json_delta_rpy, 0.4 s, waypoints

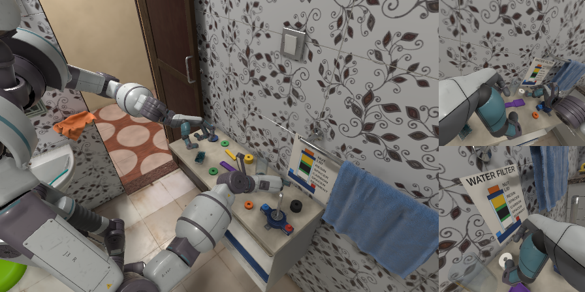R 824 -70 831, 47 60 -65, 79 -61 1, 32, tips 24 22 137, 24 95 139, 8 54 93. L 571 79 963, 26 -72 -64, -94 -35 0, 28, tips 24 -25 134, 24 -92 135, 9 -55 92. Base. Camera 454 -675 1616, 18 73 -66, 96 -26 -3

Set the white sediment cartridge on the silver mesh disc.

{"right": {"position": {"x": 13.7, "y": 19.1, "z": -30.1}, "grip": 0.28, "thumb": {"thumb_x": 0.0, "thumb_y": -0.2, "thumb_z": 0.0}, "index": {"index_x": 0.0, "index_y": 0.1, "index_z": -0.1}, "middle": {"middle_x": 0.0, "middle_y": -0.1, "middle_z": 0.5}}, "left": {"position": {"x": -0.1, "y": -0.1, "z": 0.0}, "thumb": {"thumb_x": 0.0, "thumb_y": 0.1, "thumb_z": 0.0}, "index": {"index_x": -0.3, "index_y": 0.1, "index_z": 0.0}, "middle": {"middle_x": 0.0, "middle_y": 0.0, "middle_z": 0.1}}}
